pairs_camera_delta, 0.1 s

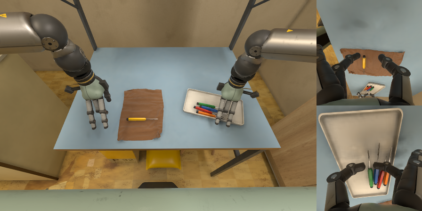R 295 6 664, -2 62 79, -27 76 -60, 16, tips 0 -18 129, 23 99 132, 0 16 130, -23 103 129. L -211 -2 586, 14 57 81, -1 -82 57, 43, tips 0 32 145, 23 -103 129, 0 -29 147, -23 -103 129. Base. Camera 573, 0 -57 -82

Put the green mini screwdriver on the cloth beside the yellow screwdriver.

R: position x=+0 y=+4 z=+4 rotation rx=-0.2 ry=+0.0 rz=+0.0 grip=-1 thumb thumb_x=+0 thumb_y=+1 thumb_z=-1 index index_x=+0 index_y=+3 index_z=-3 middle middle_x=+0 middle_y=-2 middle_z=-1 ring ring_x=+0 ring_y=+0 ring_z=+0 | L: position x=+0 y=+0 z=+0 grip=+1 thumb thumb_x=+0 thumb_y=+0 thumb_z=+0 index index_x=+0 index_y=+1 index_z=+1 middle middle_x=+0 middle_y=+0 middle_z=+0 ring ring_x=+0 ring_y=+0 ring_z=+0 | base forward=+0 left=+0 turn_left=+0.0
